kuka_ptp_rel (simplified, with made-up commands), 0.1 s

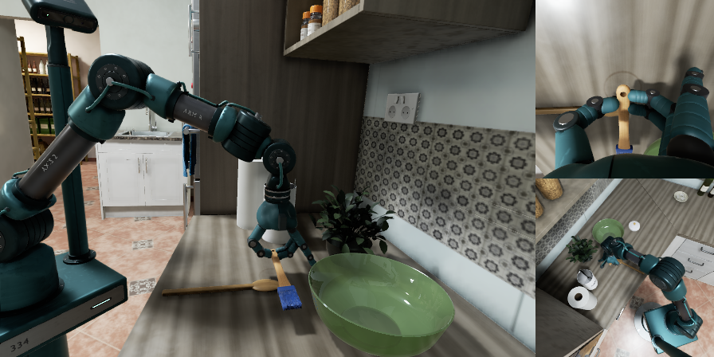R joints -32 36 83 -2 60 -10, 552 346 47, 1 3 -100, 72 70 2, 10, tips 0 -17 128, 35 85 142, 12 12 130, -12 12 130, -35 86 142. Camera 890 -223 406, -53 81 -24, 83 55 5

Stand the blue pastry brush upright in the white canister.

PTP_REL {A1 0.94, A2 -3.30, A3 5.13, A4 -3.56, A5 -3.98, A6 3.84}
GRIP(0.0)
